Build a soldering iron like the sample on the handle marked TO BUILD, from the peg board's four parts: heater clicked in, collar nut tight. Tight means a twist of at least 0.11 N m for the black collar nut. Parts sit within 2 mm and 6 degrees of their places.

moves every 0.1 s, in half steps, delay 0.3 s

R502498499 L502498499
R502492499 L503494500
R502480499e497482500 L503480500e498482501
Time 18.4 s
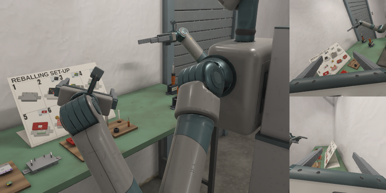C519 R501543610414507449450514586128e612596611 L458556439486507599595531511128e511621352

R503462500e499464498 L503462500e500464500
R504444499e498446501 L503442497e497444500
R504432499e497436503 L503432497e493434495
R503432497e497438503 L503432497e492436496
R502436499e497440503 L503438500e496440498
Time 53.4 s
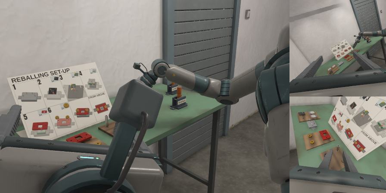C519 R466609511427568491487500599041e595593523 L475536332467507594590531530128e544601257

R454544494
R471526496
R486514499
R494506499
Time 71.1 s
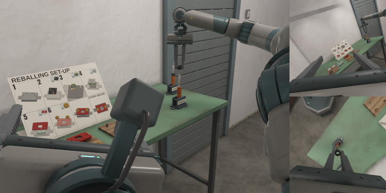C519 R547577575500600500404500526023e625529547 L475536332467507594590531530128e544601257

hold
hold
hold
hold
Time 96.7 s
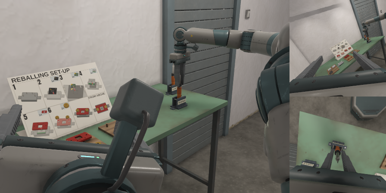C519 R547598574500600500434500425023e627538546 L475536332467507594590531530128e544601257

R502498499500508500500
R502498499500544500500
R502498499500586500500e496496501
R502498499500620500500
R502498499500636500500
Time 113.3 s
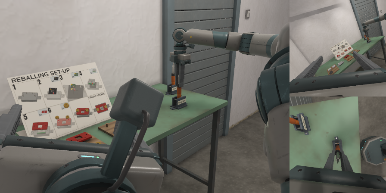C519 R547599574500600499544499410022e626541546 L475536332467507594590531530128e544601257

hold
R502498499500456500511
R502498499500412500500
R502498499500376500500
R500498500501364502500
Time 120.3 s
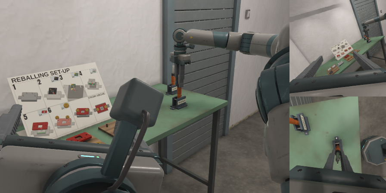C519 R547600574500600500544500410022e627541546 L475536332467507594590531530128e544601257

hold
hold
hold
R502494499500502500524
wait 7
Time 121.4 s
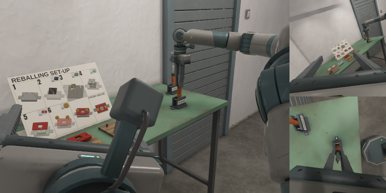C519 R547599575500600500543500410037e627541546 L475536332467507594590531530128e544601257

R502484499
R502454499
R502418499
R500390497
R502376496
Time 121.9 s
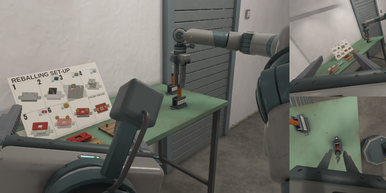C519 R547598575500600500543500410046e627540546 L475536332467507594590531530128e544601257

R503370495501500502500
R510380481508500504500e512446498
R525404458519500510500e550452498
R537434438527500514500e586470494
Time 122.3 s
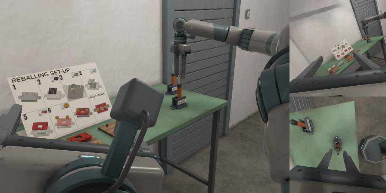C519 R547582574500600500543500410046e625534547 L475536332467507594590531530128e544601257

R544458428530500517500e596488491
R540472431527500517500
R533482445523500515500
R522490461516500510500
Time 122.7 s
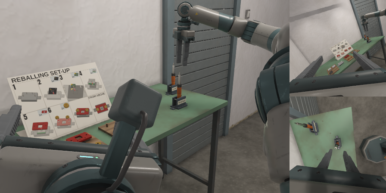C519 R551567568494599511543512410046e635528546 L475536332467507594591531530128e544601257

R512494477
hold
hold
hold
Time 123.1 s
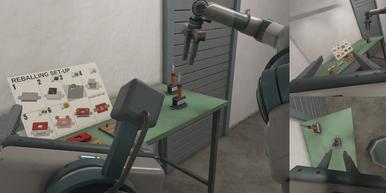C519 R555564560487596523541527413046e644528545 L475536332467507594590531530128e544601257

hold
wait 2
R502500499
hold
hold
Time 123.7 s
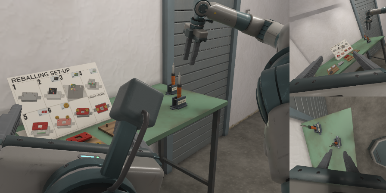C519 R556564559486596524541527413046e644528544 L475536332467507594590531530128e544601257

hold
hold
hold
hold
hold
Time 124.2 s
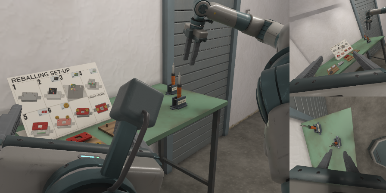C519 R556564559486596524541527413046e644528544 L475536332467507594590531530128e544601257

hold
hold
hold
hold
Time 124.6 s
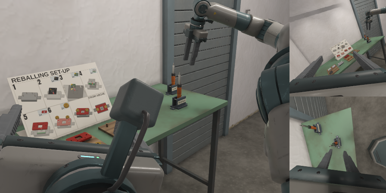C519 R556564559486596524541527413046e645528544 L475536332467507594590531530128e544601257

done
